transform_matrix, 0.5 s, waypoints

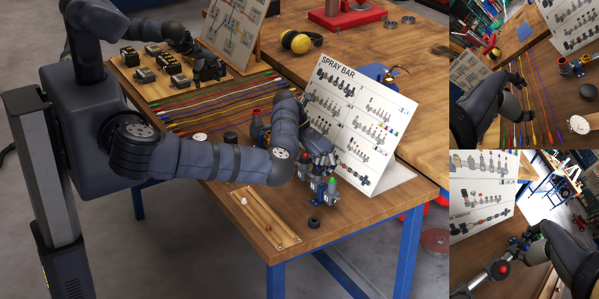R 622 -146 950, 0 1 -100, 49 -87 -1, 18, tips 25 31 123, 23 63 125, 6 67 125, -10 43 56, -22 42 51. L 498 328 1061, 0 0 -100, -98 -18 0, 60, tips 15 -9 124, 24 -84 125, 6 -85 126, -10 -40 66, -21 -39 60. Base. Camera -232 -1348 1985, 35 76 -55, 89 -45 -5
right matrix: 0.871 0.491 -0.001 0.622 0.491 -0.871 0.006 -0.146 0.002 -0.006 -1.000 0.950; gripper: 0.018; thumb: 0.025 0.031 0.123; index: 0.023 0.063 0.125; middle: 0.006 0.067 0.125; ring: -0.010 0.043 0.056; little: -0.022 0.042 0.051
left matrix: 0.183 -0.983 0.001 0.498 -0.983 -0.183 -0.001 0.328 0.001 -0.001 -1.000 1.061; gripper: 0.060; thumb: 0.015 -0.009 0.124; index: 0.024 -0.084 0.125; middle: 0.006 -0.085 0.126; ring: -0.010 -0.040 0.066; little: -0.021 -0.039 0.060
base: 0.000 0.000 0.000

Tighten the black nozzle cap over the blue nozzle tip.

right matrix: 0.980 0.201 -0.002 0.618 0.201 -0.980 0.001 -0.147 -0.002 -0.001 -1.000 0.950; gripper: 0.006; thumb: 0.019 0.047 0.118; index: 0.022 0.056 0.122; middle: 0.005 0.055 0.120
left matrix: 0.177 -0.984 -0.003 0.496 -0.984 -0.177 -0.006 0.328 0.005 0.004 -1.000 1.061; middle: 0.006 -0.085 0.125; little: -0.022 -0.039 0.059
